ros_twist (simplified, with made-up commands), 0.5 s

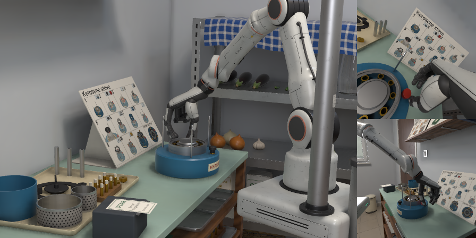R 652 -72 94, 1 1 -100, 93 36 1, 34, tips 20 37 177, 33 93 178, 9 93 178, -14 57 94, -31 56 85. Base. Camera -789 1433 607, 68 -70 -21, -72 -70 2

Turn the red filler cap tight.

twist: {linear: {x: -0.019, y: 0.006, z: 0.001}, angular: {x: 0.00, y: 0.00, z: 0.00}}
gripper: {position: 0.032}
thumb: {thumb_x: 0.001, thumb_y: 0.005, thumb_z: 0.000}
index: {index_x: 0.000, index_y: 0.000, index_z: 0.000}
middle: {middle_x: 0.000, middle_y: 0.000, middle_z: 0.000}
ring: {ring_x: 0.000, ring_y: 0.000, ring_z: 0.000}
little: {little_x: 0.000, little_y: 0.000, little_z: 0.000}
cmd_vel: {linear: {x: 0.000, y: 0.000}, angular: {z: 0.000}}
